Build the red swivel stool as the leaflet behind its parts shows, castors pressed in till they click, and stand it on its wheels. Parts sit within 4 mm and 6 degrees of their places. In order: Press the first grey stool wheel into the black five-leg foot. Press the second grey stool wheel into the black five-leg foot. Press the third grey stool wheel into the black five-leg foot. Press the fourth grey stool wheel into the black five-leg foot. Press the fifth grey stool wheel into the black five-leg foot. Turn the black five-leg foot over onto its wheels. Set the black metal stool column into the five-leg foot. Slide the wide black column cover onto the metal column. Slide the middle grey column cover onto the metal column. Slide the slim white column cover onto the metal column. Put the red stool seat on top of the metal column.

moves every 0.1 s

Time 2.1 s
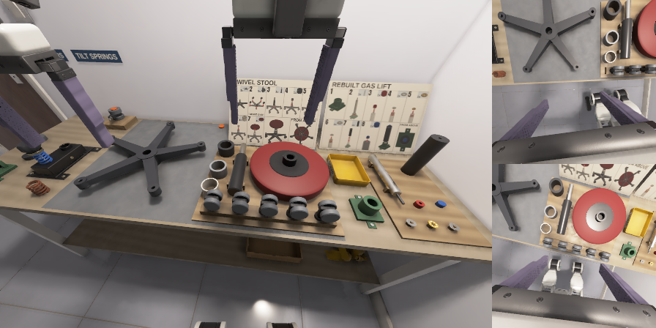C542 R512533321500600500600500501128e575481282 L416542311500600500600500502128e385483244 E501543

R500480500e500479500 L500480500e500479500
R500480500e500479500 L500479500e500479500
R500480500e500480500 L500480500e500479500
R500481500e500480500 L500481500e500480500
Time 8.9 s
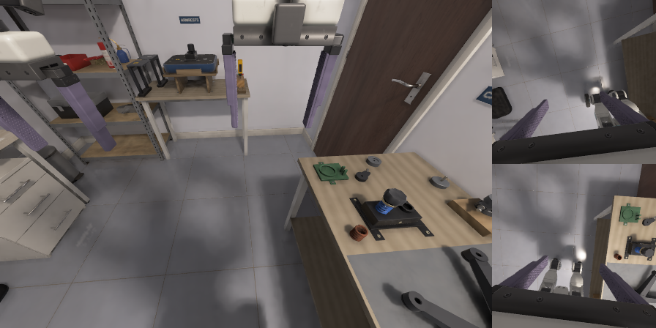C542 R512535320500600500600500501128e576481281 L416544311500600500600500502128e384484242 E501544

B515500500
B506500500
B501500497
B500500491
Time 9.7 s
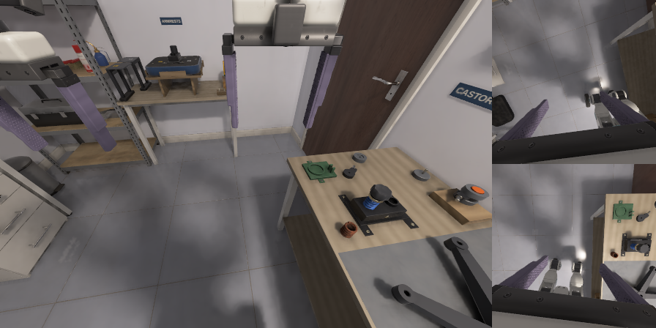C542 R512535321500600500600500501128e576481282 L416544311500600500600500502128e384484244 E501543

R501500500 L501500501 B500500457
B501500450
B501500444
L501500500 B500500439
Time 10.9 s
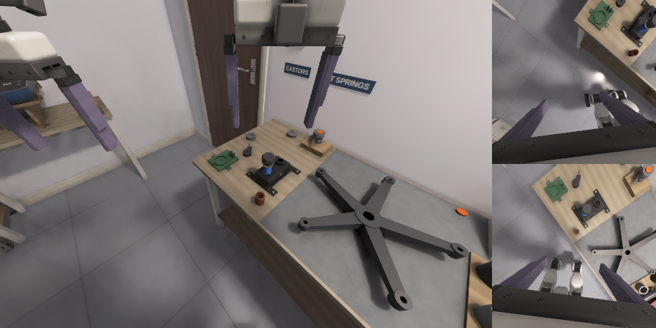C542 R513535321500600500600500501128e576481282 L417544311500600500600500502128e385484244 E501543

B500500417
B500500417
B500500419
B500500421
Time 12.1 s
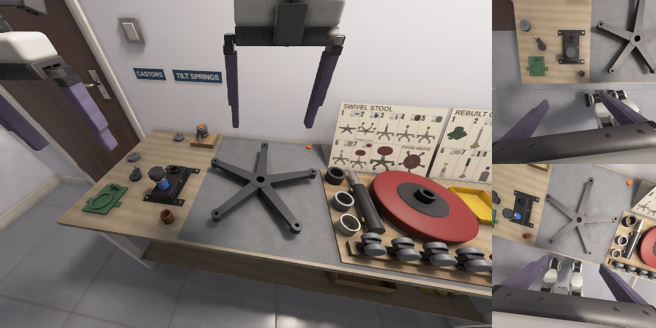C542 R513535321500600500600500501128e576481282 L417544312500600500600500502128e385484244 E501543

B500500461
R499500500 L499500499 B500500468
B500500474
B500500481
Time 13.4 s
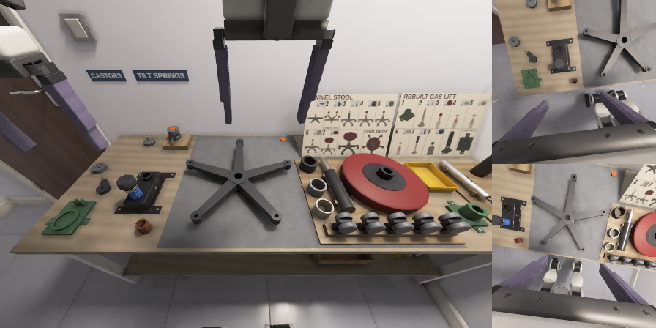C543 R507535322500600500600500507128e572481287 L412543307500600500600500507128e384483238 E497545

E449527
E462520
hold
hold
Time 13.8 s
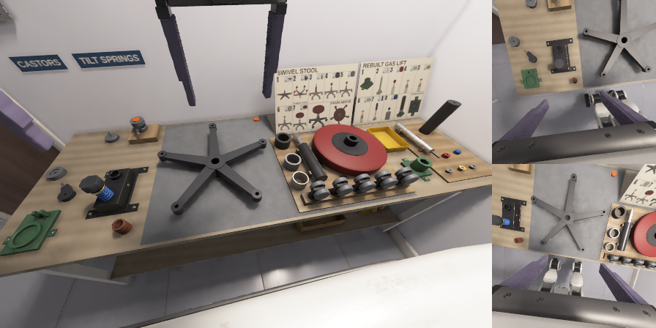C548 R493533323500600500597500522128e563479298 L401541294500600500597500523128e384482221 E488550

hold
hold
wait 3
Le505493498
Le511486496
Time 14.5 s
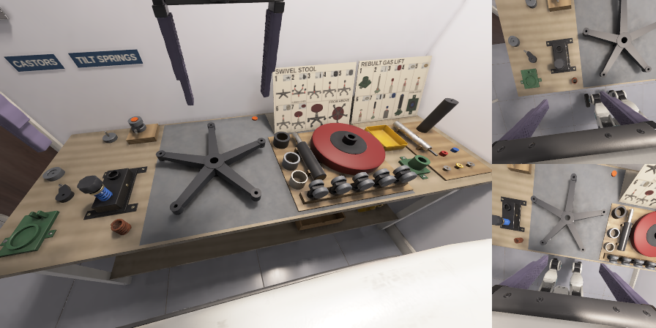C548 R492533323500600500597500523128e562479299 L401541293500600500597500523128e385481220 E488550

Le514483496
Le515483497
R501501500498504502460 L500501496500498496500
R504503500492513506460 L499504484499492486500
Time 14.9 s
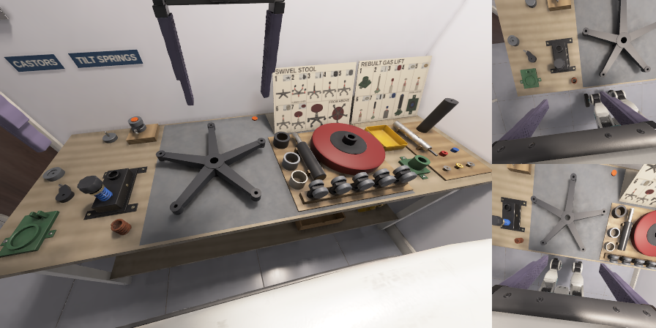C548 R492533323500600500597500523128e563479299 L401541293501600500597499524128e389475218 E488550

R507504500486522510460 L499506473498486476500e468537473
R508504501481529512500 L503508469497484469500
R509503502479530511463 L508508470497484466500
R509502504480528510500 L511506477497486467500
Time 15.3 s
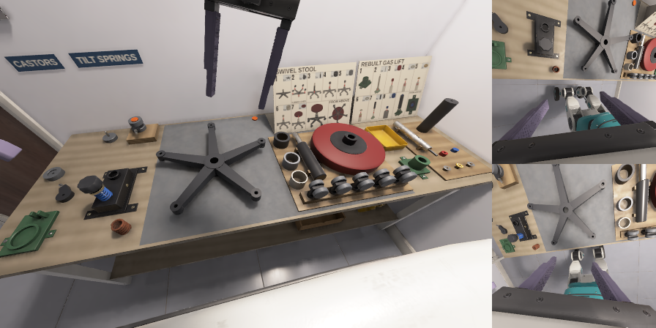C548 R495535323482596480598516485088e575486303 L402544281538592502583465543128e375496203 E488550

R507501504481526508500e527514501 L512504483498488469500
R506500503485520506500 L511503491498491476500
R504499503489514504500 L509502498498494483500e494543496
R504500503491511503500 L507500502498495488500e495550506
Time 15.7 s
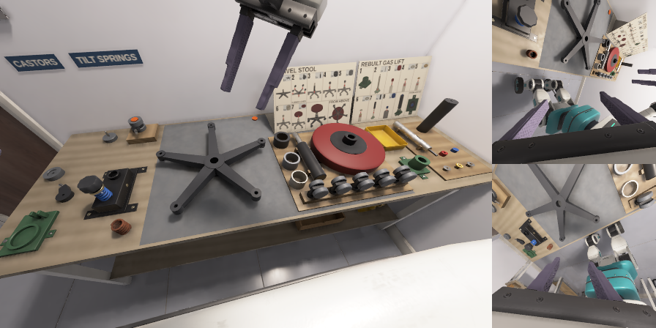C548 R498535325461585465583516446070e584491304 L407546276573567511551435556128e369522197 E488550

R503500503492510503500 L507500503499495489500e499567518
R502500503493509502500 L507501504499495489500e504559514
R503500503492510502500 L506501503498494488500
R505499505487516504500 L507499515496491483500
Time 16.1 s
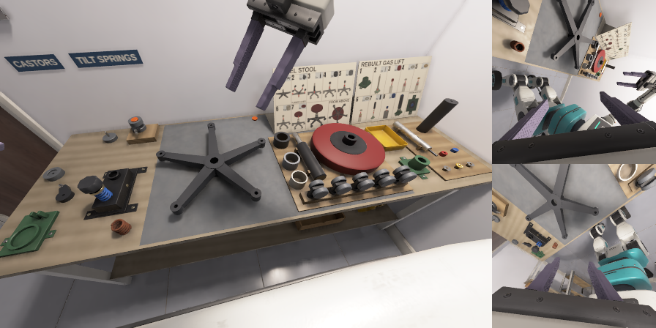C548 R499535326454580462575512434070e588494304 L410546277582556516537429560128e370546202 E488550

R506499508480523506500 L508496534492485475500
R506499511476527507500 L503497548488483472500e507528518
R505499512476526507500 L497501554484486473500e509530533
R503499513476526507500 L494504554481491475500e511525541
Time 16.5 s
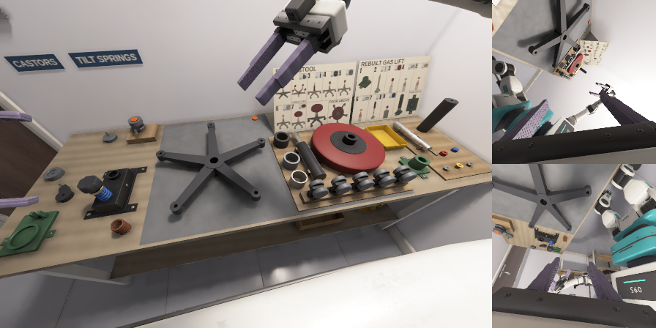C548 R502534331431561460543490410070e599501302 L410545296593523530492435575128e373557210 E488550

R499500515474527507500 L496508549480497478500
R496501517473528507500e521513490 L501510543481501481500
R490502517472528508500e518510490 L506509535483504486500
R483502516472529508500e516511491 L508507524487505491500
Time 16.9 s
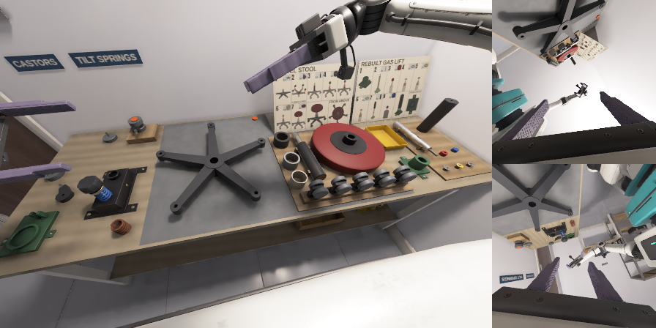C548 R500535337412539473507454412070e608507298 L410549315597502525477463590128e378563232 E488550

R476502516472529508500e513511493 L505504512
R472501515472529509500e509508495
R471500513472528509500e505505497 L499500500
R475500514472527510500e503506499 L499500500500500500500
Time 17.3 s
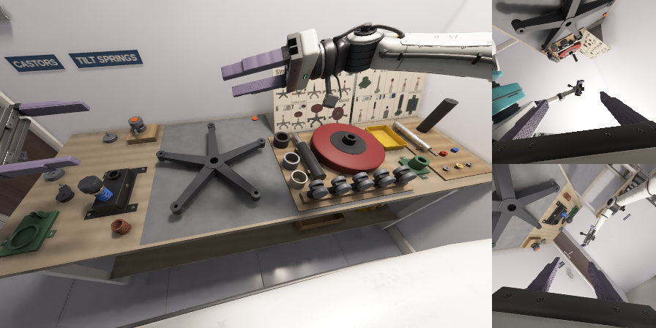C548 R488535344402522501482420443070e612511297 L411550318597500523478469592128e380563237 E488550

R481500515471527511500
R488500516470526511500
R496502517470524511500
R503505519469524512500
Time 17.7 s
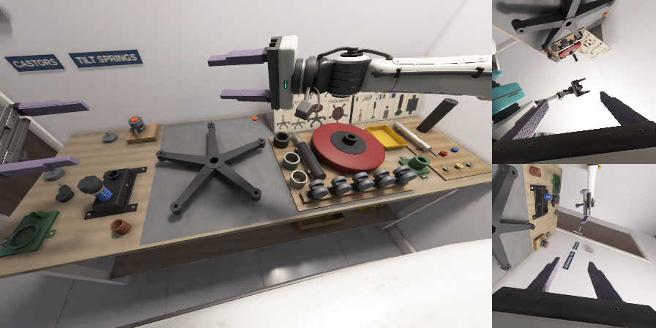C548 R482536350406514530483402493070e612515297 L411550318597500523478469593128e380563237 E488550

R509508520469524513500
R514511520469523514500
R518514520469522514500
R522517519470523514500
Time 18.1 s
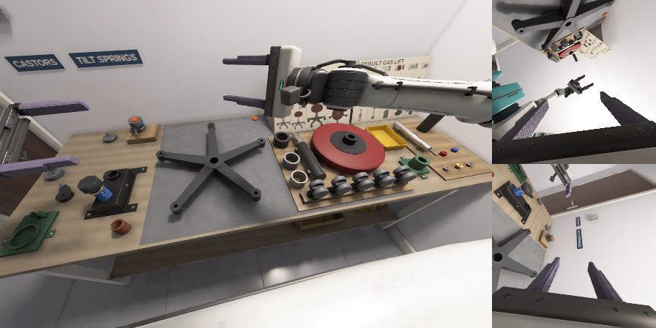C548 R488541359418518554508410542070e614526298 L411550318597500523478469593128e380563237 E488550

R525520517470523515500
R527523515470523515500
R529525513470524515500
R530528510471524516500
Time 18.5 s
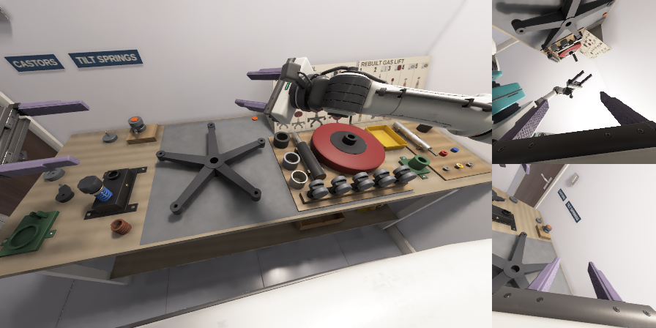C548 R497549365433529568540437567070e615532297 L411550318597500523478469593128e380563237 E488550

R531529507472525516500e504504497
R533530504472525516500
R534531500472526516500
R534533497473527515500
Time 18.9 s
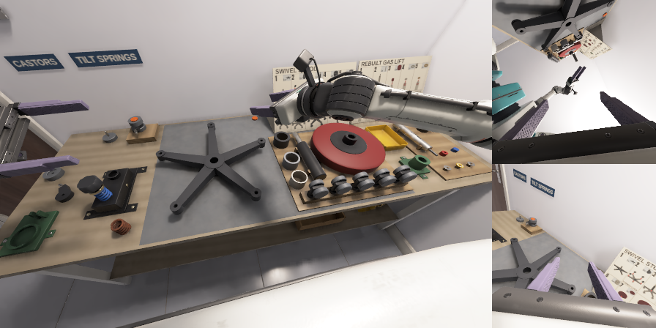C548 R514564368453549573579487560070e616535295 L411549318597500523478469593128e380563237 E488550

R534532493474528514500
R534532490474529514500
R534532485475530514500
R534531482476530513500
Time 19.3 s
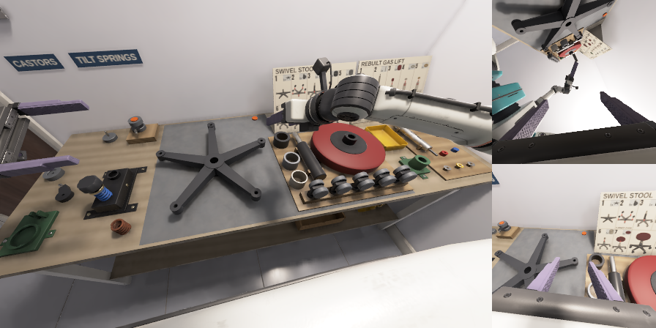C548 R529578364472570566596522518070e618537293 L411549318597500523478469593128e380563237 E488550

R533530478476531512500e506499494
R532528475477532511500e506497494
R531526472477533510500
R529524468477533509500
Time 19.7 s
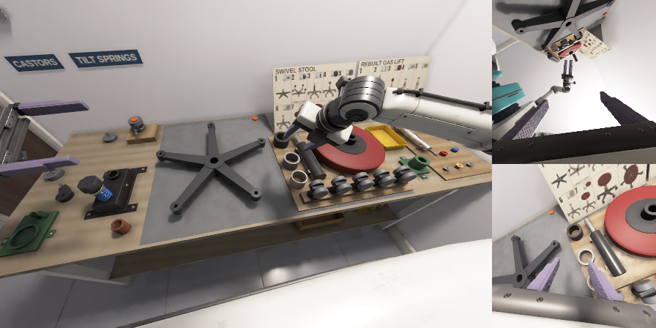C548 R543590353486587548586534463070e621537290 L411550318597500523478469593128e380563237 E488550

R528521465478533507500
R527518462478534506500
R525515460478535504500
R524511460479533502500
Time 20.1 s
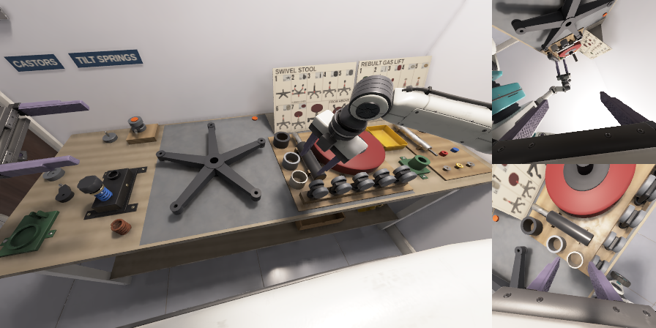C548 R555599337496598520551519416070e623537287 L411550318597500523478469593128e380563237 E488550

R519507463482529501500
R514504470486522500500
R507502484492512499500
hold
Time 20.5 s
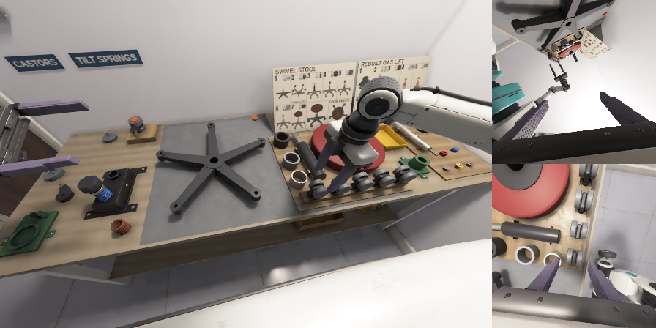C548 R562600325500600501521501402070e625537284 L411550318597500523478469593128e380563237 E488550

hold
hold
R500512500
R500524501500499501500
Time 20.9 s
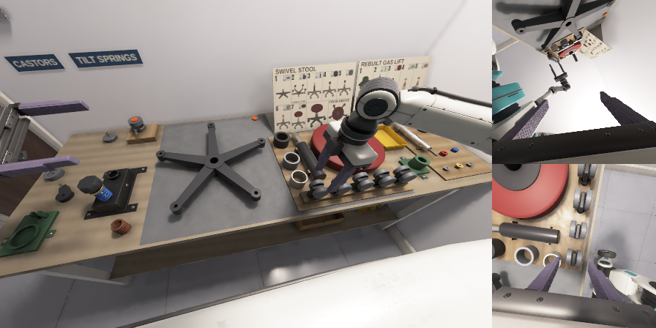C548 R562602325500600500520500402070e625537284 L411550318597500523478469593128e380563237 E488550

R500529501
R501527500500499500500e499504500
R500524500e499503501
R500520501500500500460
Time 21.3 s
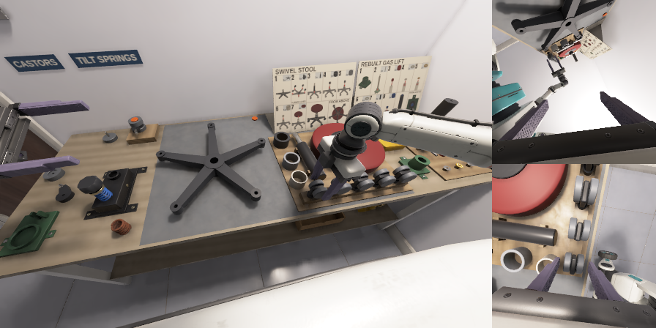C548 R562614325500600500522500402070e625540284 L411550318597500523478469592128e380563237 E488550

R500512500500500500460
R500504500500500500460
hold
R500500500500500500460
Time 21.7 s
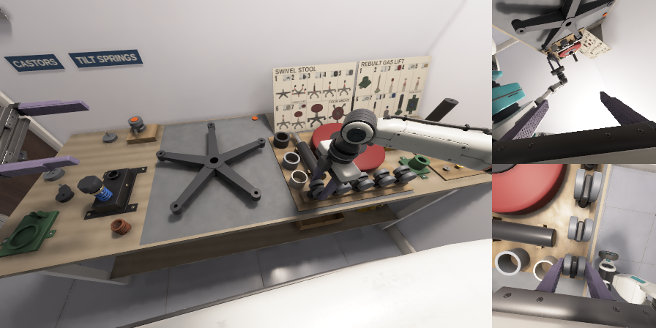C548 R562617325500600500522500402046e624541284 L411550318597500523478469593128e380563237 E488550

R500500500500500500490
R500500500500500500490
R500500500500500500490
hold
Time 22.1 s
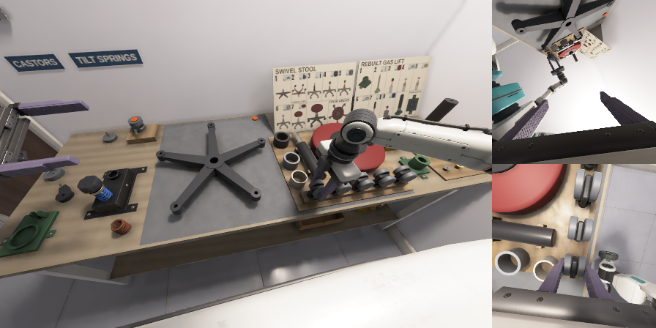C548 R562617325500600500522500402046e624541284 L411550318597500523478469593128e380563237 E488550

hold
hold
hold
R500485500
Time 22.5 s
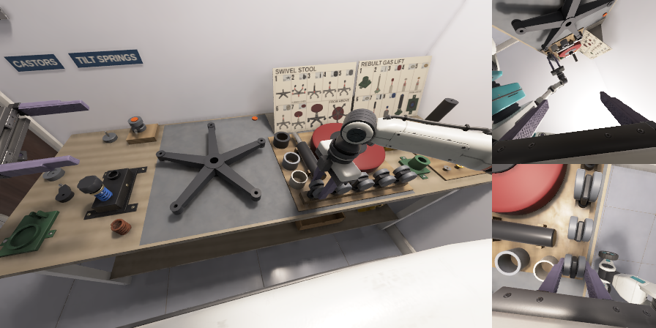C548 R562617325500600500522500402046e624541284 L411550318597500523478469593128e380563237 E488550

R498468500
R492457501500498500500
R483456502500495500500
R467469503500488500500
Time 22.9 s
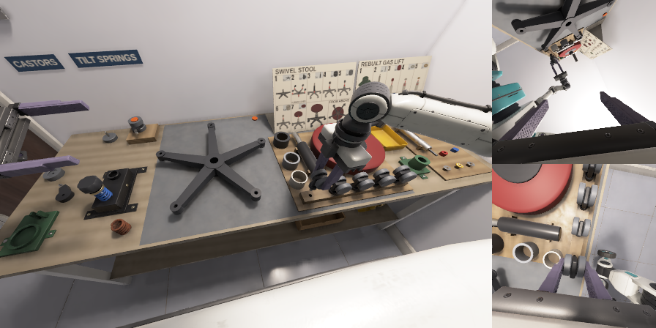C548 R558601325500600500525500403046e623537287 L411549318597500523478469593128e380563237 E488550

R453485504500482500500
R446495505500480500500e462504538
R445499505500480500500e460502535
R446500504500480501500
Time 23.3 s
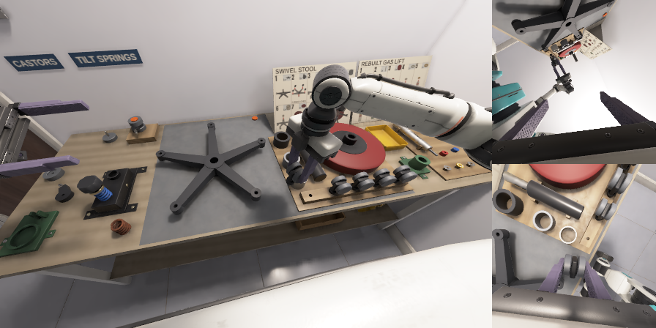C548 R539597326500600499548499412046e606539303 L411549318597500523478469593128e380563237 E488550

R449500504501482501500
R457500504501485501500
R468500503500488501500
R483500502
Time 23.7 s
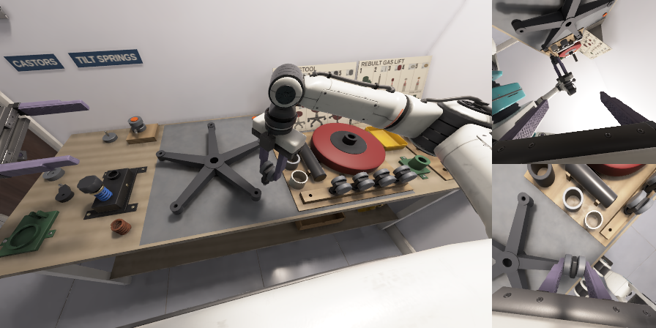C548 R517597327500600499570500429046e590540311 L411549318597500523478469593128e380563237 E488550

R495500501501498500500
hold
R500499499500500500500
R499500499
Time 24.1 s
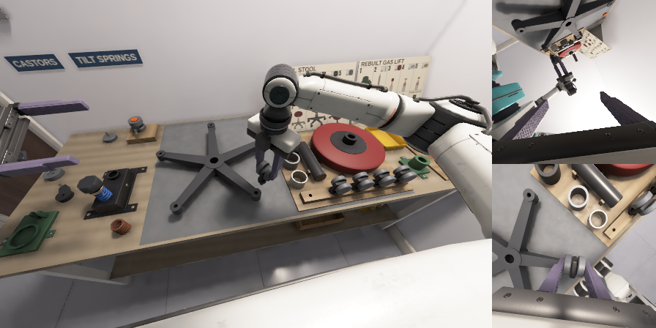C548 R516597327500600500572500430046e589540312 L411549318597500523478469593128e380563237 E488550

R496504496
R492509492
R490510490499501501500
R491510491
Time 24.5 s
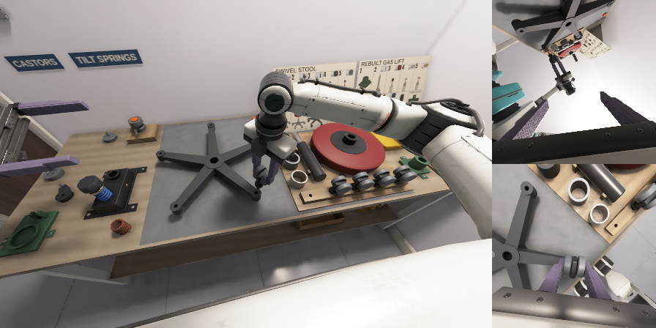C548 R513600325499600499571500430046e587542312 L411549318597500523478469593128e380563237 E488550

R495512495
R498514498
R500515499
R500515500
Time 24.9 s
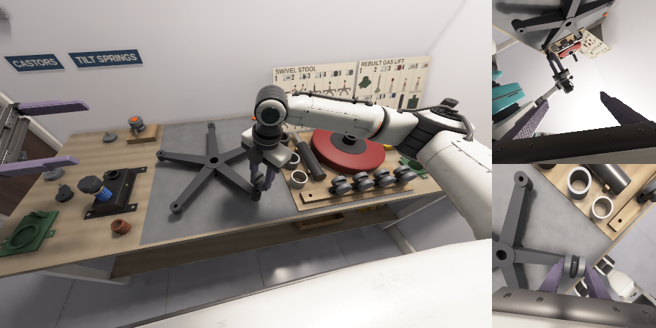C548 R512606323499600499571500429046e586545312 L411549318597500523478469593128e380563237 E488550

R502514499502500502500
R504513497504500504500
R505513496505500506500
R504513496505500506500
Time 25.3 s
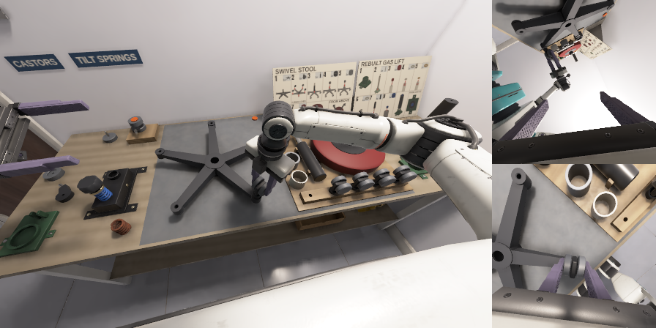C548 R513612322493600504571508430046e592548309 L411549318597500523478469593128e380563237 E488550

R503513496505500505500e517503491
R502513497505500505500
R501512499
R499512500
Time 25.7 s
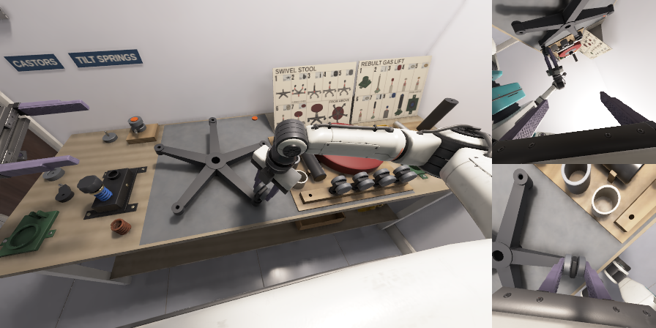C548 R514616321487599511570517430046e598550306 L411549318597500523478469592128e380563237 E488550

R497514500
R497516500
R497516499
hold
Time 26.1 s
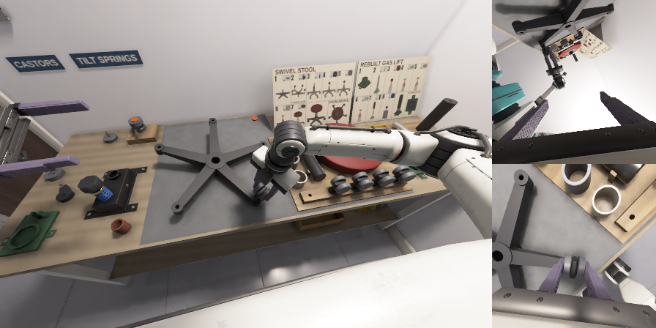C548 R514617322487599511570517430046e597551306 L411549318597500523478469592128e380563237 E488550

hold
R499508499
R500500500
R499491502496500497500
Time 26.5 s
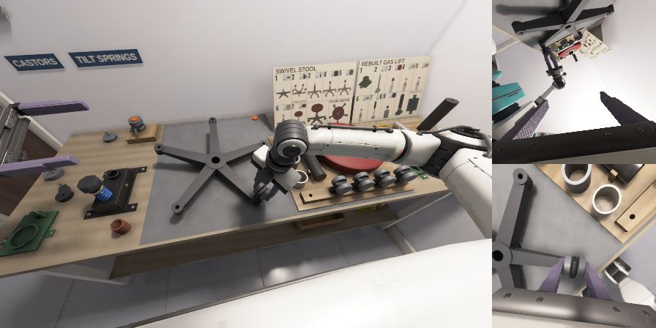C548 R514616321487599510570516430046e598550305 L411549318597500523478469593128e380563237 E488550

R497483504493500493500
R495480505493500492500
R497483504494500493500
R508489498496499495500
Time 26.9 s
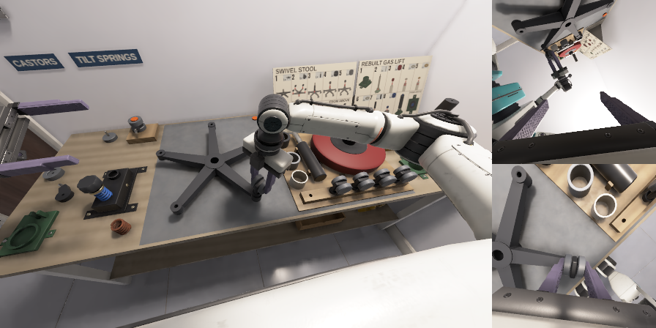C548 R513608323499600499572500430046e588546311 L411549318597500523478469593128e380563237 E488550

R522496492499497498500
R536499497500490500500
R543499509500483500500
R538499525500479500500e527489487
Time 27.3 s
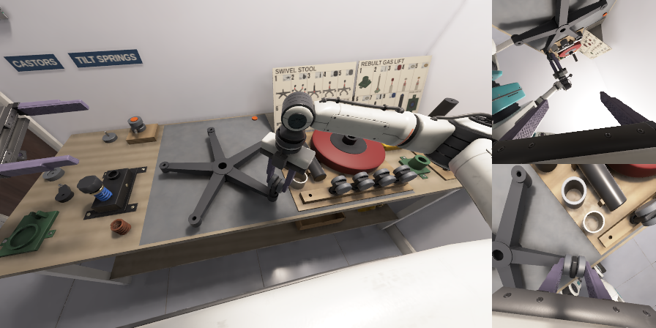C548 R528608325499600498584500445046e599545306 L411549318597500523478469593128e380563237 E488550

R529498538500477499500
R518498547501475499500
R509499551501474500500
R499500552501474500500
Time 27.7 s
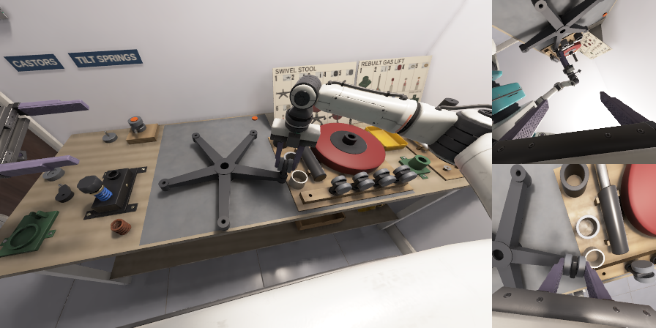C548 R534608343500600497597500475046e599542306 L411549318597500523478469593128e380563237 E488550

R492499551502474500500
R484499550502474500500
R478499548502475500500
R473499544502476500500e449491516
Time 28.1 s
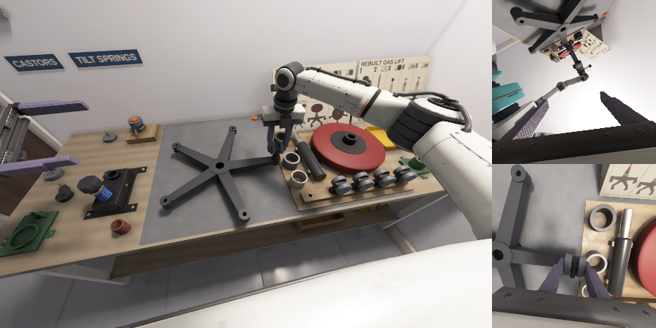C548 R527608367501600498599500517046e582541314 L411549318597500523478469593128e380563237 E488550

R471499540501477500500
R473499532501480500500
R478500523502485501524
R487500512502491500500
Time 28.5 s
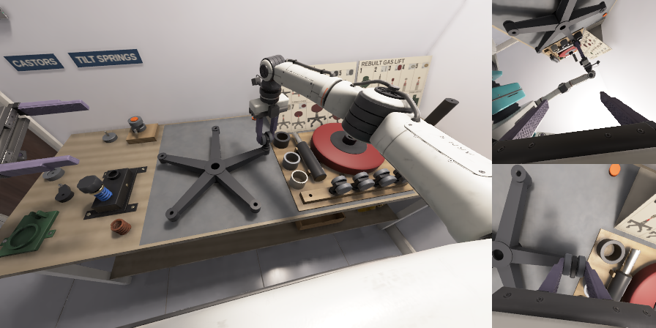C548 R518608379501600499591500541046e560538317 L411549318597500523478469593128e380563237 E488550

R493499504
hold
hold
R499501500
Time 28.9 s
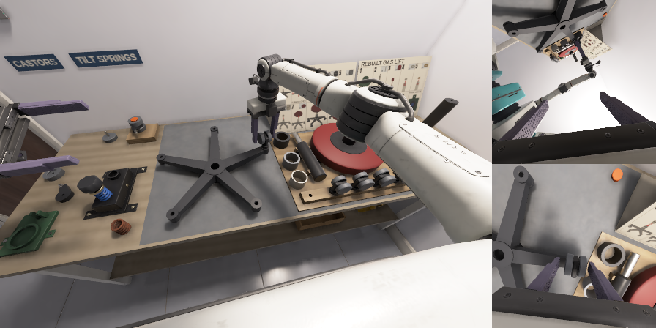C548 R517608379501600499590499543070e556537317 L411549318597500523478469593128e380563237 E488550

hold
hold
hold
R500482500
R501465499500501500500
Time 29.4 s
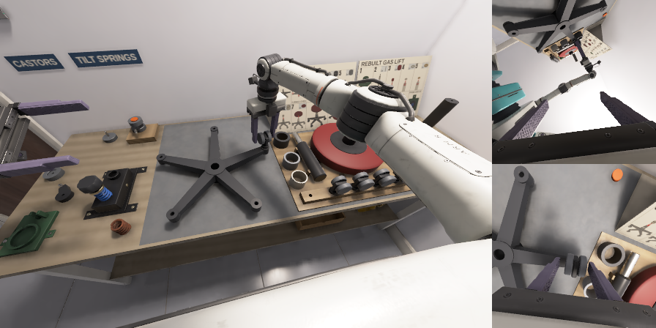C548 R517605379501600499590499543070e557536317 L411549318597500523478469593128e380563237 E488550

R508460493500507501500
R518468485500513500500
R527483479500521500500
R533498474499526500500e551503492
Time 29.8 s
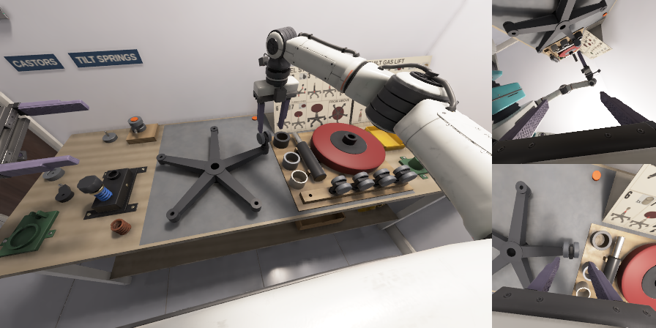C548 R524592374501600500597499525070e571532317 L411549318597500523478469593128e380563237 E488550

R536506472499529500500e551506488
R536507471499529500500e549507484
R536507471499529501500e547506481
R536507471499529501500
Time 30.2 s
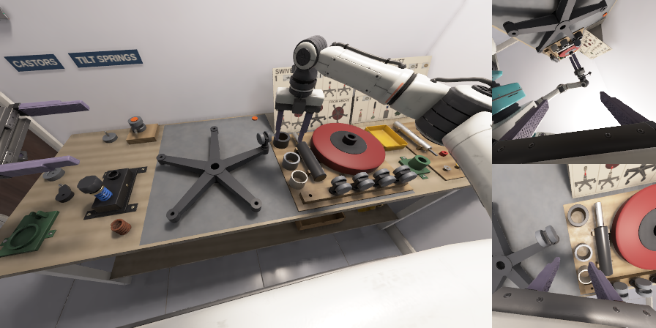C548 R537594363500600500599500488070e593534310 L411550318597500523478469593128e380563237 E488550

R536507471499529500500
R535507471499529500500
R535506471500529500500
R536506471500529500500
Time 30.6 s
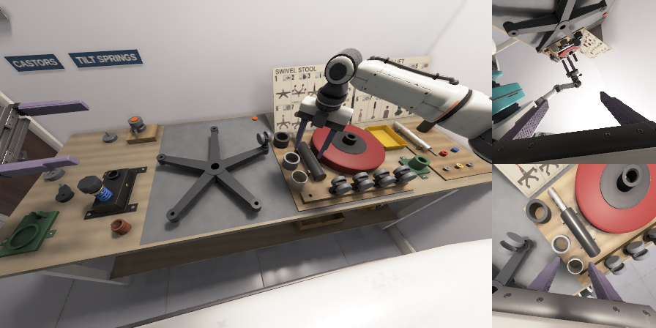C548 R555597350500600501581500442070e611536299 L411550318597500523478469593128e380563237 E488550

R536506471499529500500
R536506471499529500500
R535506472499528500500
R535506473499528500500
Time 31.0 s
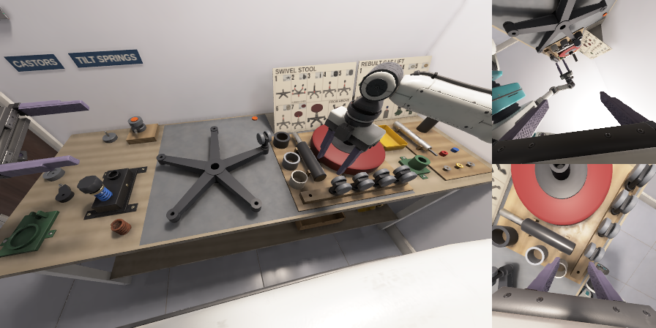C548 R569599339500600501553501416070e625535285 L411550318597500523478469593128e380563237 E488550

R532506475500525500500
R526504479500521500500
R514502488499512500500
R504501496
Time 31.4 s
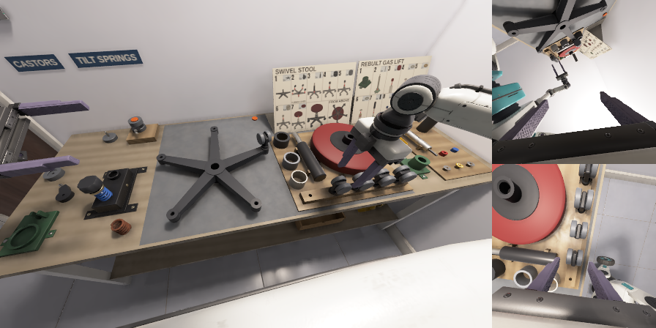C548 R582601329500600501521501402070e632533273 L411549318597500523478469592128e380563237 E488550

hold
R500500500500500500500
hold
R500502500
